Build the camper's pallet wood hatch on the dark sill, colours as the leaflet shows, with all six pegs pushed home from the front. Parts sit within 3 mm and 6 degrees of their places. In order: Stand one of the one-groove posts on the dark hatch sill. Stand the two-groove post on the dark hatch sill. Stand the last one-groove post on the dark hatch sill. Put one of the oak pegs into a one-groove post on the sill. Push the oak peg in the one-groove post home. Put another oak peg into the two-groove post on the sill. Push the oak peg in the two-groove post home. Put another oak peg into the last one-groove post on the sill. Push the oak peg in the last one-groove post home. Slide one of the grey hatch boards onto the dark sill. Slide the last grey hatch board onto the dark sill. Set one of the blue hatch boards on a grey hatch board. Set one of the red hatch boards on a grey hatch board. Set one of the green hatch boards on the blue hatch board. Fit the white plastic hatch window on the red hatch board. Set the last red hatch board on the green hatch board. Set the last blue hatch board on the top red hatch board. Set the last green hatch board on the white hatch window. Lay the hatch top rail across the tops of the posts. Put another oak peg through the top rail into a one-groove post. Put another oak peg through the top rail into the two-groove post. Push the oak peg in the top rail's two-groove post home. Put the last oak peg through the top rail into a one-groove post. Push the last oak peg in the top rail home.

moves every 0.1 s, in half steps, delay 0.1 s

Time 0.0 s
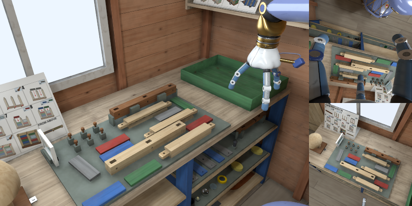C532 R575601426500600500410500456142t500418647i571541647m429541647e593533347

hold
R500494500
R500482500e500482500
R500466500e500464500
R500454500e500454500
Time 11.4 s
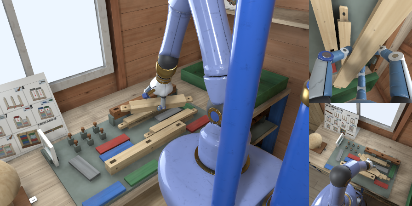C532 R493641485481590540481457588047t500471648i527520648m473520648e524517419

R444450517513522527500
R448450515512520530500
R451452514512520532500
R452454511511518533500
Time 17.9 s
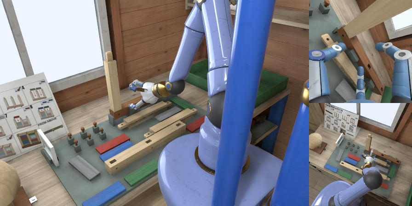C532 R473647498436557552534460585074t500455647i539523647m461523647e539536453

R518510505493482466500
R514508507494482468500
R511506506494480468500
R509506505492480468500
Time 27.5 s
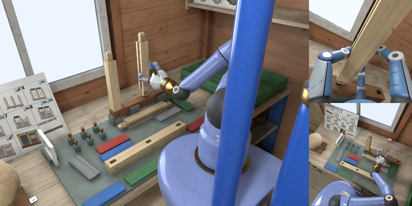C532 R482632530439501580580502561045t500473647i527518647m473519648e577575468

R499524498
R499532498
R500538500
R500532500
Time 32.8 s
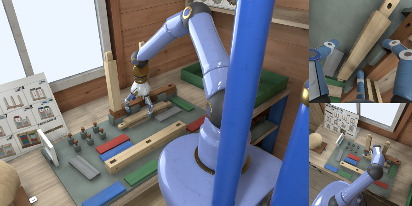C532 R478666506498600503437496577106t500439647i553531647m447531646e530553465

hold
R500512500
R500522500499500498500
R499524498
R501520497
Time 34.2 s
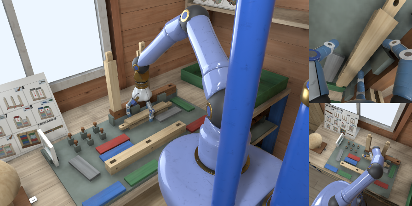C532 R479672505498600503436497577106t500440647i553531647m447531647e528556467

R503500497t500511500i489494500m509494500
R503500497t500510500i489494500m510494500
R503498497t500506500i496497500m509494500
R499498498497502499500t500504500i496497500m504497500
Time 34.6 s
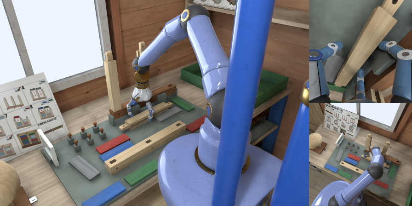C532 R479672504498600503436497577083t500451647i542524647m457525647e529555466

R496498502497502497500t500504500i497498500m504497500
R495500504496500495500t500502500i495497500m504497500
R497502503496500495500t500509499i487493498m513493498
R496508502t500515497i480489495m520489495
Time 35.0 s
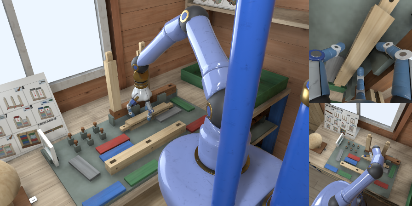C532 R478672505501600500437500578075t500454647i539522647m461523647e527557467

R497516499t500500501i502501500m499501500
R498520496t500494501m491504501
R499520498t500491501i514508503m485507502
Rt500496500i506504501m492503501
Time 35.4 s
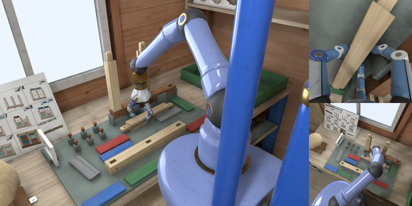C532 R478675505501600500437501578068t500457647i536520646m464521646e526560468

R500504500t500499500i502501500m498501500
Rm501499500
Rt500501500
Rt500511500i492495500m508496500
Rt500515500i490494500m511494500
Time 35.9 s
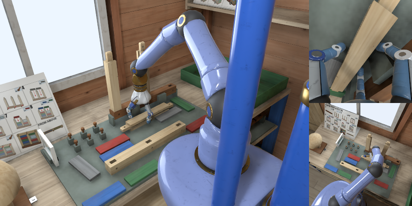C532 R478676505501600500437501578072t500456647i538522646m461522647e526560468

Rt500515500i491495500
Rt500511500
Rt500512499m504497500
Rt500516497i498498500m504495499
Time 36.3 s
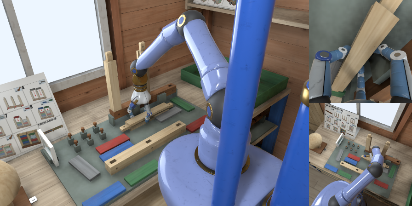C532 R478676505501600500437501578052t500470648i530519647m469520647e526560468

Rt500518496i497496500m506492499
Rt500519494i496493500m506489498
Rt500519492i496489498m507485496
Rt500518491i495485497m508482496
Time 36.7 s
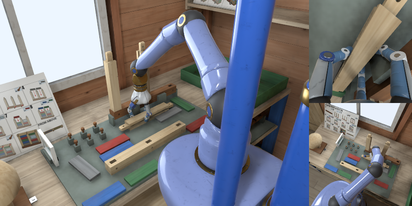C532 R478676505501600500437501578051t500474648i530521648m470521647e526560468

hold
hold
hold
R500484500
R502468499e515482495
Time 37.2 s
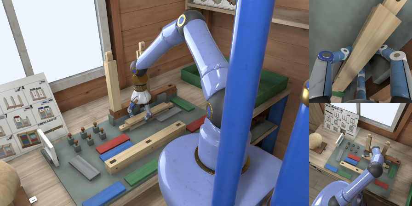C532 R478676505501600500437501578050t500473647i530520647m470520647e526559468

R504446498503504505500
R505436496504510514500
R506442493507516521500
R509458491510520526500
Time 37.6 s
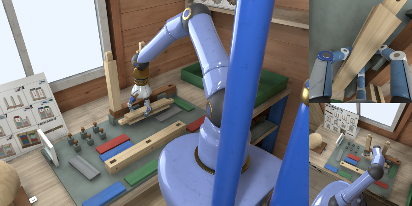C532 R478664504492600503443493582050t500473647i530520647m470520648e533550464

R509468491511520528500
R511470490511522528500
R511470490512522530500
R511470490512522530500
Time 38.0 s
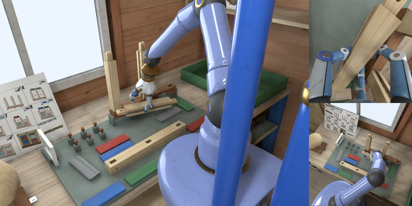C532 R480659503476596513457477587050t500473647i530519647m470520648e541540458

R509470491511522528500
R508470490511520528500
R509470491512520530500
R512472492512522530500
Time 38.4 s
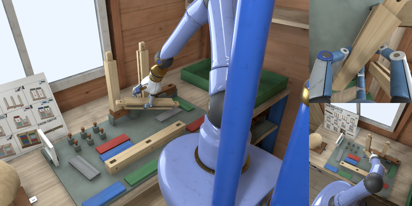C532 R481652501459587526477463590050t500473647i529519647m470519648e546533451

R513470494511522528500i500496498m501496498
R514468496511520528500i500493498m502494497
R515468500512520530500i500491497m501492497
R517466503510520531500t500516494i499486497m502486497
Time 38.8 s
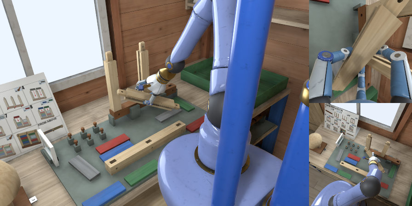C532 R484644501446573542504452588051t500475646i530522646m470522647e548529446

R519464509510520531500t500515494i496485497m505484497e525496488
R524462513508520532500i494484498m507483497
R527460520508520532500
R532456527506520532500
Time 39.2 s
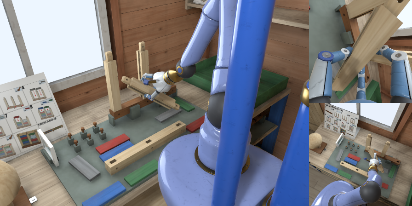C532 R487637503439559553525450583050t500473646i529521646m469520647e555529444

R536452534505518535500
R543450544503516536500
R550446556503512534500
R553444568501512535500
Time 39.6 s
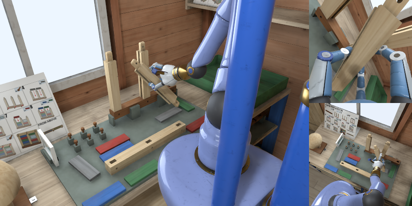C532 R497625513434540564549458577050t500473646i529520647m469519647e567531442

R554448574500512538500
R551454578500512538500
R549462581499512536500
R541472584499514536500
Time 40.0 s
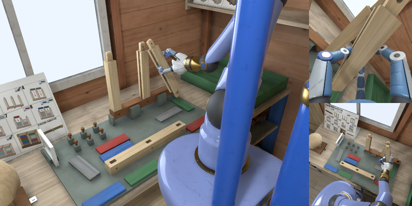C532 R507615529432522569565474572050t500473646i529520647m469519647e580538444

R533486590499514536500
R525498592498516534500
R519506584499516531500
R513508571499514527500
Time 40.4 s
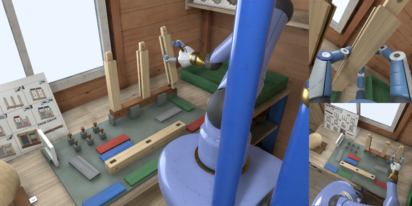C532 R513613546435509575575491566050t500473646i529520647m469519647e586552452

R507508554499510518500
R503506536499508512500
R501502517501504506500
R500500504
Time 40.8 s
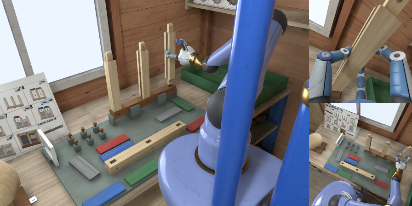C532 R515614557439501579579501561050t500473646i529520647m469519647e586559457

hold
hold
hold
R502504499501504497500
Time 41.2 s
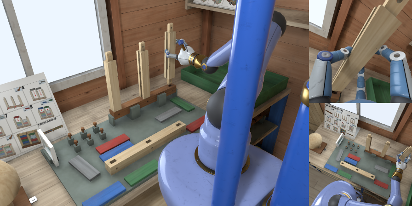C532 R515614557439501579579501561050t500473646i529520647m469519647e586560457

R502508499502506495500
hold
R499504498
R500508500
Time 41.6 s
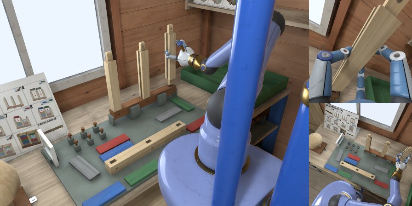C532 R515616557441501581581498559050t500473646i529520647m469519647e585559457

R500514500
R500518500
R499524498
R500532500
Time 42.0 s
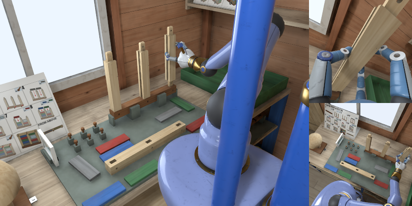C532 R515620557441501581581498559050t500473646i529520647m469519647e585562459

R500538500
R500532500
R500522500
R500512500
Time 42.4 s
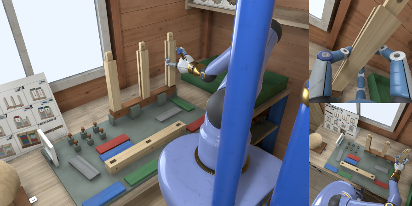C532 R515627557441501581581498559050t500473646i529520647m469519647e586568461

hold
hold
R501502497t500509497i500498500m501499500
Rt500499500i499500500m500499500
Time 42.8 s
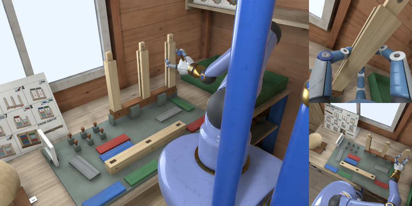C532 R515627557441501581581498559050t500473646i529521647m470520647e586568461

Ri501500500m499500500
R502502499t500498500i501499500m498499500
R503500497t500498500i502500500m497500500
Rt500498500i503501500m497501500
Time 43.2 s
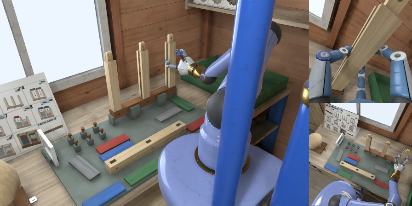C532 R515627556441501581581498559055t500469647i530522647m468521647e586568461

R508498490t500488499i509502499m491503499
R514498478t500482499i512504499m487505499
R522500461500498496500t500486500i510502499m490504499
R523502450500494491500m496501500
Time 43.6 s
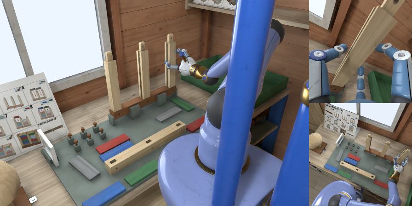C532 R519627550441503581580497559080t500454646i541525646m457525646e588566458

R509506447501488482500i502499500m501499500
R492512451499484474500i499499500m503498500
R483516455498480468500i498499500
R481516454498478468500
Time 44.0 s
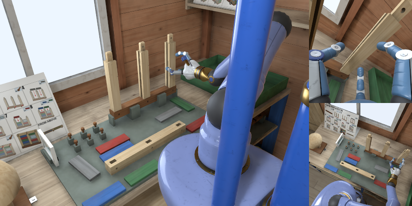C532 R518630541435513574573485567079t500453647i541524646m459524646e588558454

R480518452498478468500
R479518450498480468500
R476518447497480466500
R474520444496480467500
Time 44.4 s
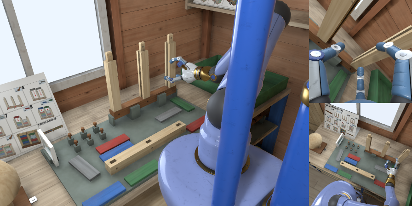C532 R513635529429532563555468578078t500453647i541524646m459524646e583549451

R471522443496480467500
R470524439496480467500
R468526436496480467500
R465528435494480468500
